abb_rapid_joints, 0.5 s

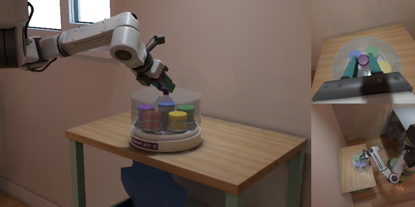R joints -49 77 80 127 -39 -87 114, 841 -85 182, 77 -6 -64, -7 -100 0, 33. Torso joints 378. Camera -212 -854 469, 77 59 -25, 61 -79 0
MoveAbsJ [-48.9,77.2,79.6,126.7,-38.8,-86.7,113.7], vmax, fine, tool0;
g_MoveTo 33.2;
Set_torso [378.3];

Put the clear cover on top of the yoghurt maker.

MoveAbsJ [-49.6,75.3,82.7,126.7,-35.6,-85.2,113.2], vmax, fine, tool0;
g_MoveTo 21.9;
